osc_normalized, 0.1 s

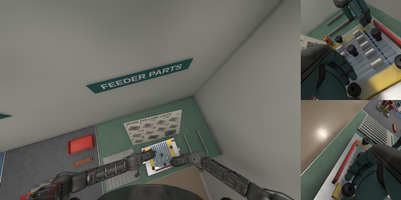R 71 -200 60, 0 0 -100, -33 94 0, 29, tips 14 25 124, 24 69 125, 6 68 125, -11 41 59. L 110 6 61, 0 0 -100, -33 95 1, 32, tips 15 -23 124, 24 -70 125, 6 -69 125, -10 -41 62. Base. Head 0 69. Camera 216 0 992, 36 0 -93, 0 -100 0

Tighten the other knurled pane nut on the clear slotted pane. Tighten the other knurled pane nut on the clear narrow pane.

[0.000, 0.000, 0.000, 0.001, -0.005, 0.269, 0.36, 0.000, 0.000, 0.000, 0.000, 0.000, 0.000, 0.000, 0.000, 0.000, -0.002, -0.001, 0.010, 0.000, -0.003, 0.001, 0.000, -0.001, 0.265, 0.34, 0.000, 0.000, 0.000, 0.000, 0.000, 0.000, 0.000, 0.000, 0.000, 0.000, 0.000, 0.000, 0.000, 0.000, 0.000, 0.000, 0.000]
